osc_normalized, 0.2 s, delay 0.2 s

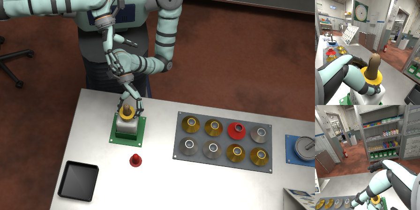R 427 32 1265, 40 71 -58, 81 -57 -12, 81, tips 13 -10 103, 18 89 104, 3 90 105. L 488 15 980, 70 -43 -57, -52 -85 0, 53, tips 13 -6 104, 17 -71 105, 3 -72 105. Camera 1024 -20 2186, -41 12 -90, 16 99 5

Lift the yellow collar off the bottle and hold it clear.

[0.000, 0.000, 0.000, 0.000, 0.000, 0.000, -1.00, 0.000, 0.000, 0.000, 0.000, 0.000, 0.000, 0.000, 0.000, 0.000, 0.000, 0.000, 0.000, 0.000, 0.000, 0.000, 0.05, 0.000, 0.000, 0.000, 0.000, 0.000, 0.000, 0.000, 0.000, 0.000]
